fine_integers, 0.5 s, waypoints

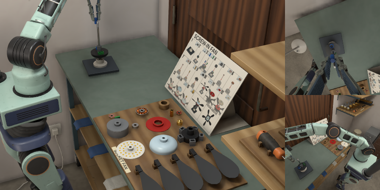R 492 444 273, -1 -11 -99, 99 -17 1, 14. Base. Camera -299 -1432 1122, 41 73 -54, 87 -49 -1
49220,44400,27323,23445,19717,-1226,1445,0,0,0

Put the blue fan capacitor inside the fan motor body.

49238,44355,18882,23385,19800,-1229,21,-11,22,1
